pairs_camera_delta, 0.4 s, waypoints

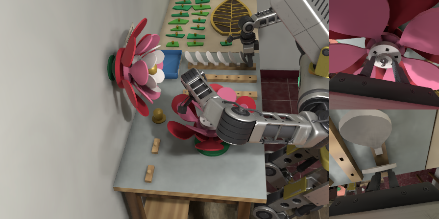R 413 -226 1704, 25 72 65, 15 -69 71, 20. L 175 20 1305, 41 57 71, -36 -62 70, 48. Base. Camera 1086, -10 -72 -69

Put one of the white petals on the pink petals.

R: position x=-1 y=-3 z=-3 grip=-11 | L: position x=+0 y=-3 z=-3 rotation rx=-0.2 ry=+0.0 rz=+0.0 grip=+8 | base forward=+0 left=+0 turn_left=+0.0
